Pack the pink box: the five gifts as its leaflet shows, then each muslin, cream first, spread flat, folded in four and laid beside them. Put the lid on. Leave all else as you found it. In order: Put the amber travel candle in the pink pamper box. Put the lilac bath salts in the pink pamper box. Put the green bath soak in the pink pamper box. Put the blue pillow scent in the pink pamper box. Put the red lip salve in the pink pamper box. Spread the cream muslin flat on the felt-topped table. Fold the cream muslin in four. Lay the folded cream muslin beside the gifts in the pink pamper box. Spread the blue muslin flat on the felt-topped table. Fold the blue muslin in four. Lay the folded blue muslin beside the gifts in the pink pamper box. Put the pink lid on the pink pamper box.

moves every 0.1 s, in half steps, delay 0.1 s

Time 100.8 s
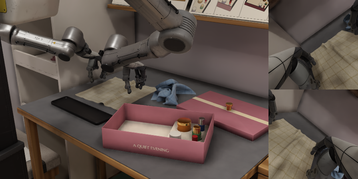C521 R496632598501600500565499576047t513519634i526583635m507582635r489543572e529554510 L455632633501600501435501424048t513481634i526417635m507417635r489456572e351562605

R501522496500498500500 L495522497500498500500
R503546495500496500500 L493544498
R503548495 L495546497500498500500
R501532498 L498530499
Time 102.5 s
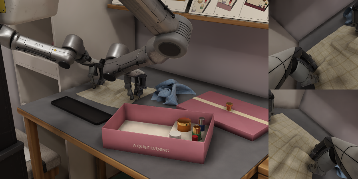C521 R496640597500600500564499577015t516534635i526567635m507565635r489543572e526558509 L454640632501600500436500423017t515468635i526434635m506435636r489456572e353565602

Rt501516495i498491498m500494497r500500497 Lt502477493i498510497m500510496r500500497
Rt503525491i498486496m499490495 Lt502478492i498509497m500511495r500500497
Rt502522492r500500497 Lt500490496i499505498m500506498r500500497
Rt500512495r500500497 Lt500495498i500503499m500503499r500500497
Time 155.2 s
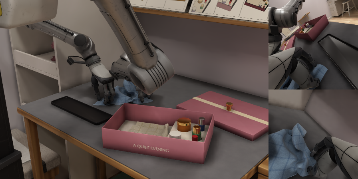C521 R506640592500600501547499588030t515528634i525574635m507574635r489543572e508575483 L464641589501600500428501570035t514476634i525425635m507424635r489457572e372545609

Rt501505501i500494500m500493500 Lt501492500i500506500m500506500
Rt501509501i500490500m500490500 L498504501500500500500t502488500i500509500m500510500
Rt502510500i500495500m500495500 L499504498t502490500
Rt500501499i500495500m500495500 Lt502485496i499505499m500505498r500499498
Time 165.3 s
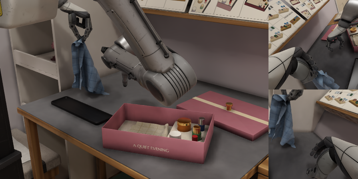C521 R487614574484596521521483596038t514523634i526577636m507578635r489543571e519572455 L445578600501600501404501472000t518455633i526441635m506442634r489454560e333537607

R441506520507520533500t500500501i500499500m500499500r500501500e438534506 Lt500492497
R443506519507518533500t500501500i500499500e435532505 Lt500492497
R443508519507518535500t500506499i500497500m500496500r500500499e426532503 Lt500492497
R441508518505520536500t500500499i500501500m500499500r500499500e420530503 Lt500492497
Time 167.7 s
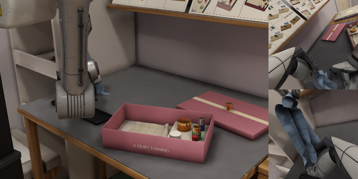C521 R440625596438562548564505576028t515528634i526573636m507573635r489544571e458587464 L445578600501600501404501472000t518455633i526441635m506442634r489454560e333537607

R505498503t500503500i500494500m500495500 Lt500492497
Rt500502500i500496500m500496500 Lt500492497
Rt500499500i500499500m500499500 Lt500492497
Rt500506499i499497499m500497499r500500499 Lt500492497
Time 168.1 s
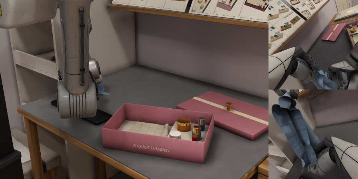C521 R441625597438562548564505576015t516534634i526566636m507565635r489544571e459587465 L445578600501600501404501472000t518455633i526441635m506442634r489454560e333537607

Rt500500501i500499500m500499500r500499500 Lt500492497
R501498498t500499500i500499500r500499500 Lt500492497
Rt500505498i500497499m500497499r500500499 Lt500492497
Rt500502500i500499500m500499500r500501500 Lt500492497
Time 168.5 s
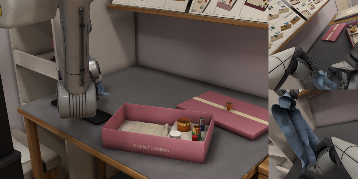C521 R441625597438562548564505576013t516535634i525565635m507564635r489543571e459587465 L445578600501600501404501472000t518455633i526441635m506442634r489454560e333537607

Rt500503500i500496500m500496500 Lt500492497
Rt500501501m500497501r500500501 Lt500492497
Rt500503500i500495500m500496500 Lt500492497
Rt500503500i500495500m500495500 Lt500492497
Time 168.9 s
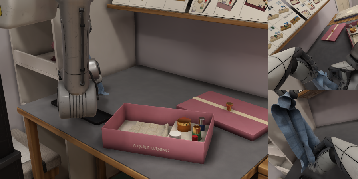C521 R441625597438562548564505576005t517539634i525561635m507560635r489544571e459587465 L445578600501600501404501472000t518455633i526441635m506442634r489454560e333537607

Rt501503500i500495500m500495500 Lt500492497
Rt500503500i500495500m500495500 Lt500492497
Rt500503500i500495499m500495500 Lt500492497
Rt501504500i500495499m500496500 Lt500492497
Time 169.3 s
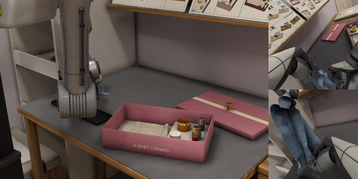C521 R441625597438562548564505576000t517541634i526556636m507555635r489543571e459587465 L445578600501600501404501472000t518455633i526441635m506442634r489454560e333537607

Rt501505500 Lt500492497
Rt501506500 Lt500492497
Rt501506498m499496498 Lt500492497
Rt501512496i498494498m499493497r500500498 Lt500492497
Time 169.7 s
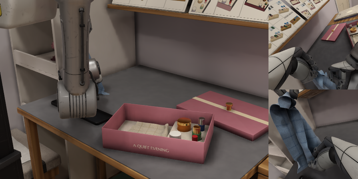C521 R441625597438562548564505576000t517542636i527554636m507554637r489543571e459587465 L445578600501600501404501472000t518455633i526441635m506442634r489454560e333537607

Rt502517493i497491496m499491495r500500497 Lt500492497
Rt502518494r500500497 Lt500492497
Rt502518494r500500497 Lt500492497
Rt502517494r500500497 Lt500492497
Rt502517494r500500497 Lt500492497
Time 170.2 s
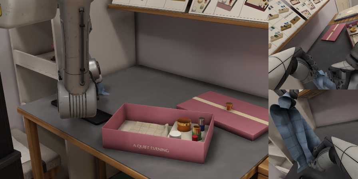C521 R441625597438562548564505576000t517543635i527553635m508552636r489543568e459587465 L445578600501600501404501472000t518455633i526441635m506442634r489454560e333537607

Rt502517494r500500497 Lt500492497
Rt502517494r500501497 Lt500492497
R512494491501498498500t502517494r500501497 Lt500492497
R535484476500494494500t502517494r500501497 L501496498t500492497
R553476467500492492500t502517494r500501498 Lt500492497
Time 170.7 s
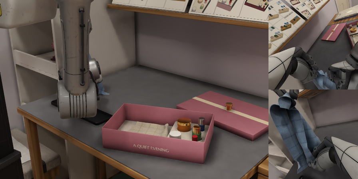C521 R441625596438562548564505577000t517543635i527553635m508552636r489544563e460587465 L445578601501600501404501472000t518455633i526441635m506442634r489454560e333537607

R559472466500490492500t502517494r500501498 L503496497t500492497
R559468474501488487500t502517494r500501499 L504496499t500492497
R562460484499484480500t502517494r500501499 Lt500492497
R567452495497482474500t502517494 Lt500492497
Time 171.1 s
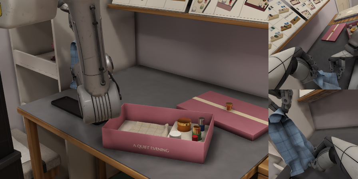C521 R453620590440567544559500581000t517543635i527553635m508552636r489546561e476587460 L445577601501600501404501472000t518455633i526441635m506442634r489454560e334537607

R569444504497478472500t502517494 L500498500t500492497
R570440513496476470500t502517494 Lt500492497
R568440515496476468500t502517494e629448549 L502498499t500492497
R561440521498476468500t502517494e616442554 Lt500492497
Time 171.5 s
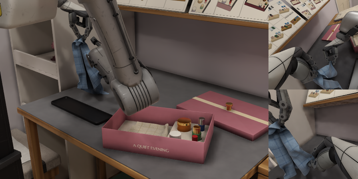C521 R468610591449579534546491589000t517543635i527553635m508552636r489546560e501581465 L445577601501600501404501472000t518455633i526441635m506442634r489454560e334537607

R552438532500476469500t502517494e601438562 L501498498t500492497
R541438545503476470500t502517494 L500500500t500492497
R531438556505474472500t502517494 L500502500t500492497
R523440564507474471500t502517494 L500504500t500492497
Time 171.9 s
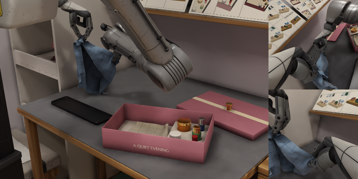C521 R479598597463589527527483595000t517543635i527553635m508552636r489546560e521569477 L446577602501600501404501472000t518455633i526441635m506442634r489454560e334537607

R518438568507474471500t502517494 L502504499t500492497
R512442569507474471500t502517494 L500504500t500492497
R505446573507474473500t502517494 L500504500t500492497
R492456572508476477500t502517494i496492497 L500504500t500492497
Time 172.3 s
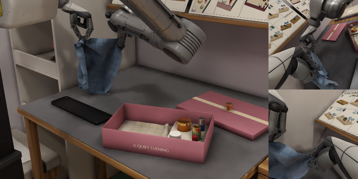C521 R484586612478594525504475597000t517543635i527553635m508552636r489546560e531555494 L446579602501600501404501472000t518455633i526441635m506442634r489454560e334537607

R484464572510482483500t502517494 L502506499t500492497
R475474571511484487500t502517494 L502508499t500492497
R467480571510486489500t502517494e477470570 L502508499t500492497
R463484570510486489500t502517494 L502506499t500492497
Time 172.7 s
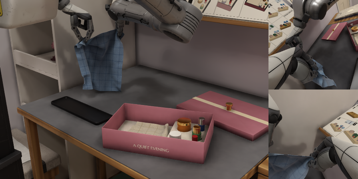C521 R482579628487595529486470594000t517543635i526554635m508552636r489546560e531546510 L446580603501600501404501472000t518455633i526441635m506442634r489454560e334538606

R463486570510486491500t502517494 L502506499t500492497
R471488553509488494500t502517494 L501504498t500492497
R486492524t502517494 Lt500492497
R496498501t502517494 Lt500492497
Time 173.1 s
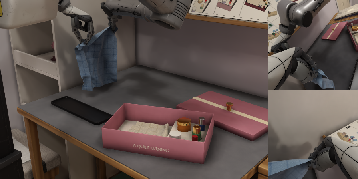C521 R474576643490594533474466590000t517543635i526554635m508552636r489546560e525540524 L447582603501600501404501472000t518455633i526441635m506442634r489454560e334539606

Rt502517494 Lt500492497
Rt502517494 Lt500492497
Rt502517494 Lt500492497
Rt502517494 Lt500492497
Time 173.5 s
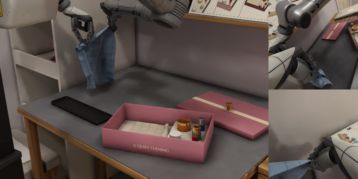C521 R474576643490594534474465590000t517543635i526554635m508552636r489546560e524540524 L447582603501600501404501472000t518455633i526441635m506442634r489454560e334539606

R499500498t502517494 L500498500t500492497
Rt502517494 Lt500492497
Rt502517494 Lt500492497
Rt502517494 Lt500492497
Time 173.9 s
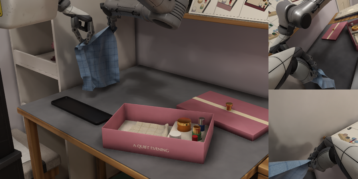C521 R474577644490594534474465590000t517543635i526554635m508552636r489546560e524540524 L447582603501600501404501472000t518455633i526441635m506442634r489454560e334539606

Rt502517494 Lt500492497
Rt502517494 Lt500492497
Rt502517494 Lt500492497
Rt502517494 Lt500492497
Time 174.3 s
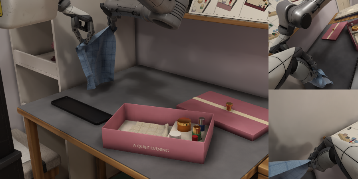C521 R474577643490594534474465590000t517543635i526554635m508552636r489546560e524540524 L447582603501600501404501472000t518455633i526441635m506442634r489454560e334539606

Rt502517494 Lt500492497
Rt502517494 Lt500492497
Rt502517494 Lt500492497
Rt502517494 Lt500492497
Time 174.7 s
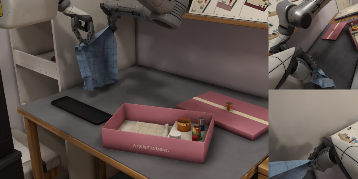C521 R474577643490594534474465590000t517543635i526554635m508552636r489546560e524540524 L447582603501600501404501472000t518455633i526441635m506442634r489454560e334539606

Rt502517494 Lt500492497
Rt502517494 Lt500492497
Rt502517494 Lt500492497
Rt502517494 Lt500492497
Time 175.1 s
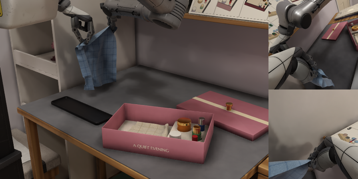C521 R474577643490594534474465590000t517543635i526554635m508552636r489546560e524540524 L447582603501600501404501472000t518455633i526441635m506442634r489454560e334539606

Rt502517494 Lt500492497
Rt502517494 Lt500492497
Rt502517494 Lt500492497
Rt502517494 Lt500492497
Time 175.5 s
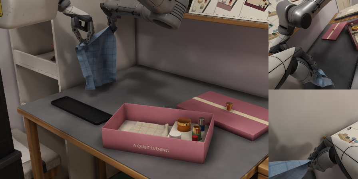C521 R474577643490594534474465590000t517543635i526554635m508552636r489546560e524540524 L447582603501600501404501472000t518455633i526441635m506442634r489454560e334539606

Rt502517494 Lt500492497
Rt502517494 Lt500492497
Rt502517494 Lt500492497
Rt502517494 Lt500492497
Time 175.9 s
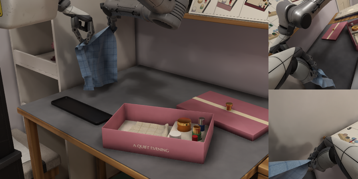C521 R474577643490594534474465590000t517543635i526554635m508552636r489546560e524540524 L447582603501600501404501472000t518455633i526441635m506442634r489454560e334539606

Rt502517494 Lt500492497
Rt502517494 Lt500492497
Rt502517494 Lt500492497
Rt502517494 Lt500492497
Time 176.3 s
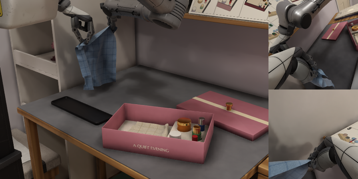C521 R474577643490594534474465590000t517543635i526554635m508552636r489546560e524540524 L447582603501600501404501472000t518455633i526441635m506442634r489454560e334539606

Rt502517494 Lt500492497
Rt502517494 Lt500492497
Rt502517494 Lt500492497
Rt502517494 Lt500492497
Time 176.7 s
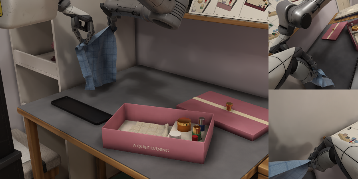C521 R474577643490594534474465590000t517543635i526554635m508552636r489546560e524540524 L447582603501600501404501472000t518455633i526441635m506442634r489454560e334539606

Rt502517494 Lt500492497
Rt502517494 Lt500492497
R506510492497502497500t502517494 L506512492t500492497
R519540485490504492500t502517494 L520540482t500492497
